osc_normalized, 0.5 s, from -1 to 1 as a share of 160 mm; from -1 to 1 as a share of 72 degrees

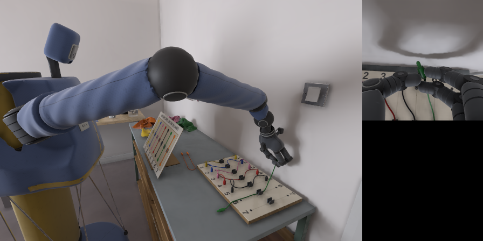R 1071 -227 128, 45 12 -88, 25 -97 0, 0, tips 0 -14 159, 15 12 160, -15 2 159. Base. Camera 519 -889 566, 13 95 -29, 99 -14 -1

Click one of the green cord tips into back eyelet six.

[0.000, 0.000, 0.000, 0.000, 0.000, 0.000, 1.00, 0.000, 0.000, 0.000, 0.000, 0.000, 0.000, 0.000, 0.000, 0.000, 0.000, 0.000, 0.000]
